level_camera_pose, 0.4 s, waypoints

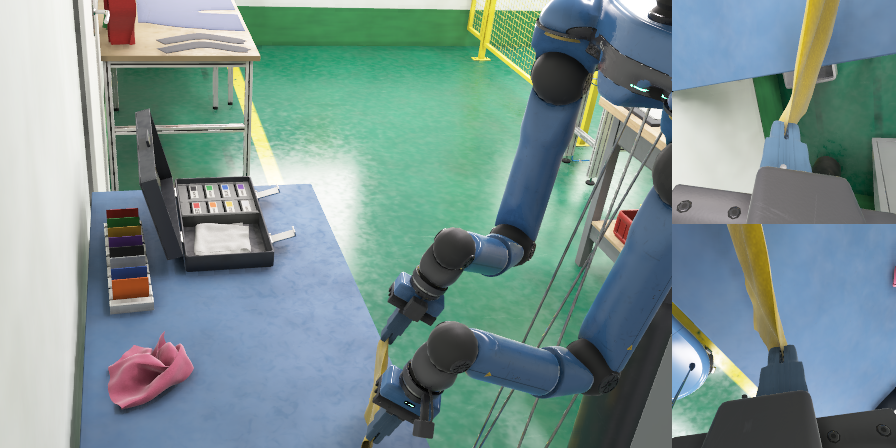R 176 929 1207, -42 91 1, -90 -42 13, 2. L 140 930 949, -41 91 11, 90 42 -13, 2. Base. Camera 1102, 4 50 87, 100 -8 0
R544732552458591501410458513002 L535733487459591511590542487002 B500500500

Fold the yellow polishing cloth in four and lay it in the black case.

R554732541455589505413455520004 L540732478458589514587544480004
